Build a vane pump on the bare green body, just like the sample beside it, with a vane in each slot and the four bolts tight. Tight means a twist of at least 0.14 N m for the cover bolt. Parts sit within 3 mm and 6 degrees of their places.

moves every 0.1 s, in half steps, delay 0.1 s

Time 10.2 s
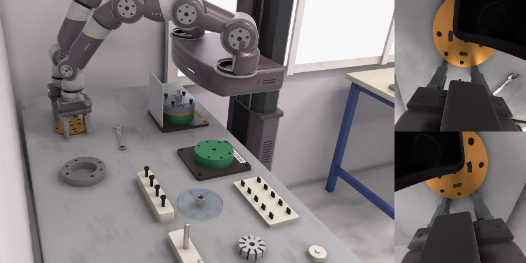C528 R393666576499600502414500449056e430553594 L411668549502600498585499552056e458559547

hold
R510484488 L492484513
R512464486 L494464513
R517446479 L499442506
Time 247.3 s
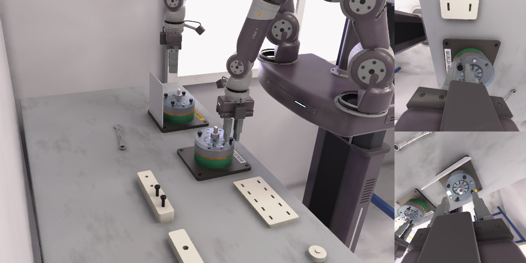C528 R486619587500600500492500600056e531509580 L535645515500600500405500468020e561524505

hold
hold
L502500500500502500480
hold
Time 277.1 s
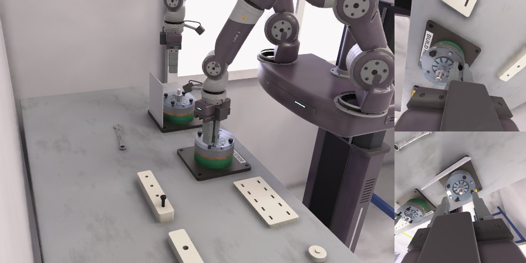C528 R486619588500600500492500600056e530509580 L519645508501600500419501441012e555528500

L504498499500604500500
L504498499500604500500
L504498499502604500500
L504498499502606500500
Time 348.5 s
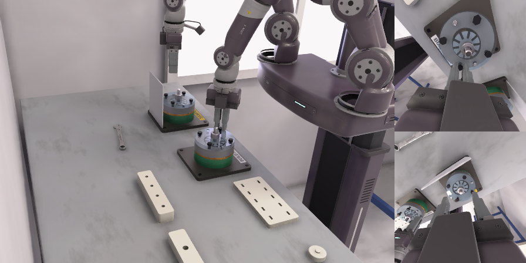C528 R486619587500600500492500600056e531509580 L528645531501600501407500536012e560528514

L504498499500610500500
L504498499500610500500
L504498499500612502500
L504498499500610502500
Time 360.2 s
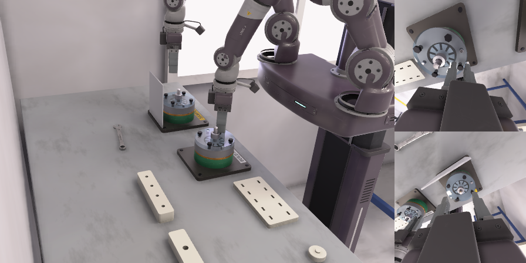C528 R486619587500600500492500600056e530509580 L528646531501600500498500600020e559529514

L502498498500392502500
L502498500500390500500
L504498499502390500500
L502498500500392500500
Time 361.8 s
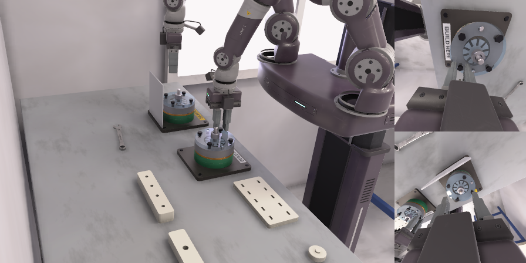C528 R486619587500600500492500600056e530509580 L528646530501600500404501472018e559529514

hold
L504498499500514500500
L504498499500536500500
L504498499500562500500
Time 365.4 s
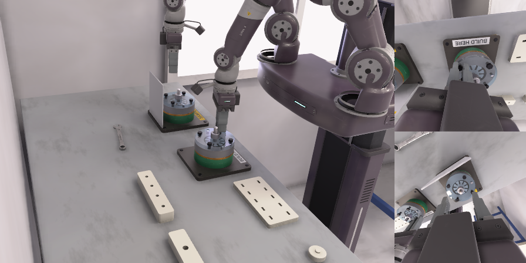C528 R486619588500600500492500600056e530509580 L528646531501600501512501401012e559529514

hold
hold
hold
hold
L502498500500508500500
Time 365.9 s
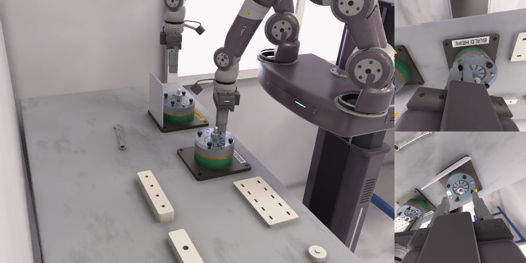C528 R486619587500600500492500600056e530509580 L528646531501600501512501401012e559529514

L502498500500518502500
L502498500500524502500
L502498500500522500500
L502498500500514500500
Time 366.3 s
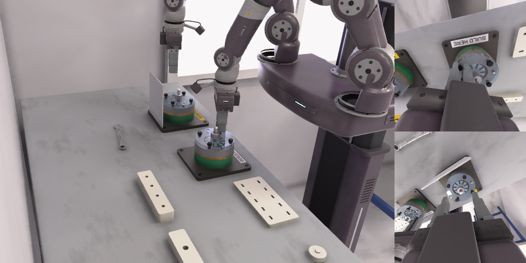C528 R486619587500600500492500600056e530509580 L528646531500600501502501400012e560529514

hold
hold
L502498500500504500510
L502498500500504500508
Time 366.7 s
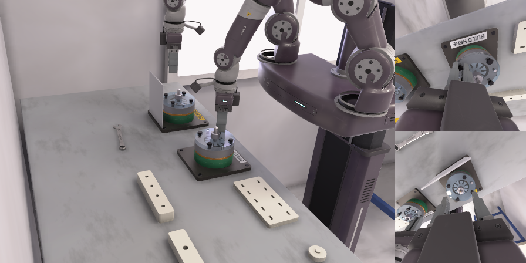C528 R486619587500600500492500600056e530509580 L528646531501600501497501400012e559529514

hold
hold
L504486497
L503466495
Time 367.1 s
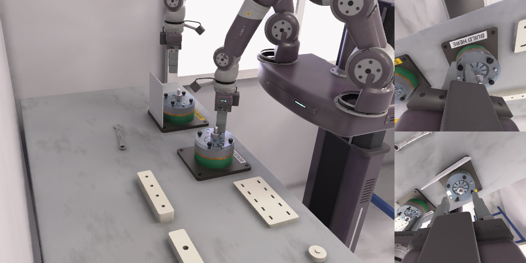C528 R486619588500600500492500600056e530509580 L528646531501600501495501400020e559529514

L503442483500498500500
L504420463
L504414437500488500500
L505426410500470500500
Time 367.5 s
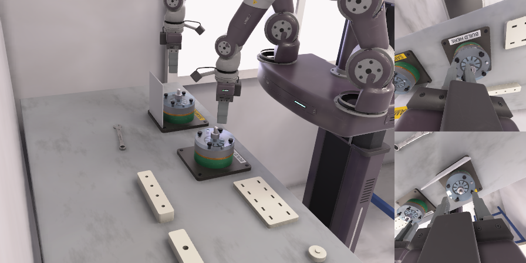C528 R486619588500600500492500600056e530509580 L528635527500600501496501400020e565521509

L504440392498458500500
L503454382498456498500
L503464384498458498500
L505470386498456498500
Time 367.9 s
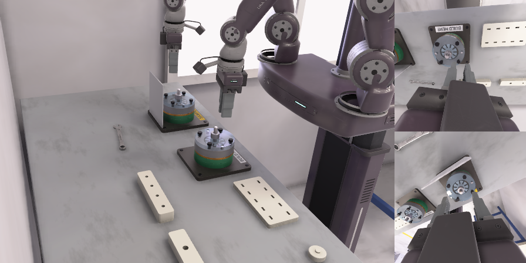C528 R486619587500600500492500600056e530509580 L528621506500600502522502402020e572511496

L507482406496466499500
L505494430
L504502461
L503502483498498500500
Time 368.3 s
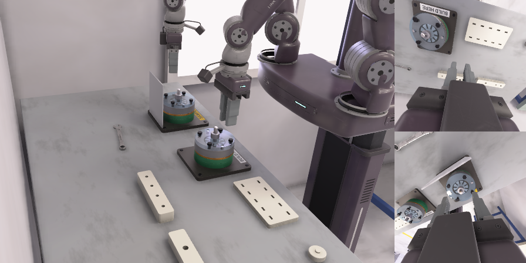C528 R486619587500600500492500600056e530509580 L528617486500600501544501410020e575509487

hold
hold
hold
hold
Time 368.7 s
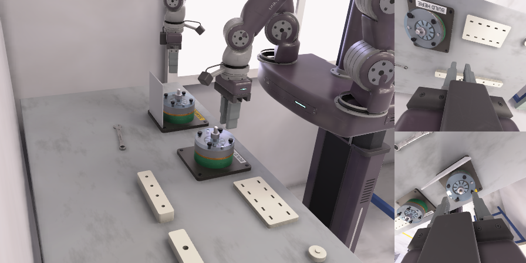C528 R486619587500600500492500600056e530509580 L528618484500600500545500410020e575509486

hold
hold
hold
hold
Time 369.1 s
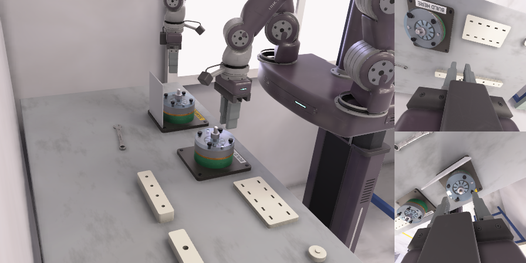C528 R486619587500600500492500600056e530509580 L528618484500600500545500410020e575509486

hold
hold
hold
hold
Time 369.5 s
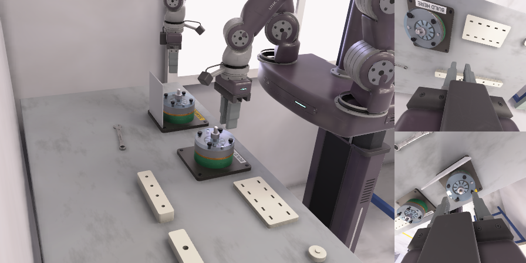C528 R486619587500600500492500600056e530509580 L528618484500600500545500410020e575509486

done
